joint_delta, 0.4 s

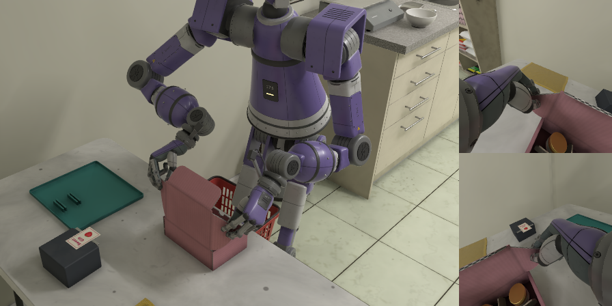R joints 46 47 -79 127 -19 -90 152, 414 -140 156, 59 36 -72, 54 -84 2, 0, tips 13 39 124, 22 49 125, 5 54 126, -11 43 55. L joints 11 16 -14 118 3 -53 70, 470 120 156, 39 -56 -73, -84 -54 -3, 0, tips 13 -40 123, 23 -51 124, 4 -55 126, -10 -43 56. Torso joints 496. Base. Camera 1358 671 1054, -72 -44 -54, -54 84 2

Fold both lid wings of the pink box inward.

R456434528492467429481500t505520492i498490496m501487493r500500500 L463467478530407481554500t505482493i498506497m500516492r500501501 B500500500
